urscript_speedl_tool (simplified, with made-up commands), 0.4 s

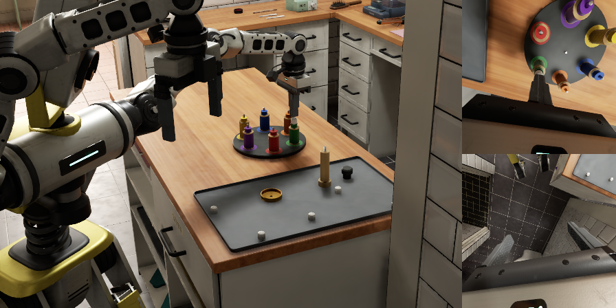R -84 417 1003, 0 100 0, 60 0 80, 110. L 148 735 1798, 0 100 0, -45 0 89, 0. Base. Camera 848, -2 43 90, 100 5 0

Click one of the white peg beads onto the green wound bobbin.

right: speedl(in_tool([0.000, 0.000, 0.000, 0.00, 0.00, 0.00]), a=5)
right: rq_move(0)
left: speedl(in_tool([0.000, 0.000, 0.000, 0.00, 0.00, 0.00]), a=5)
left: rq_move(255)
set_base([0.000, 0.000, 0.000])
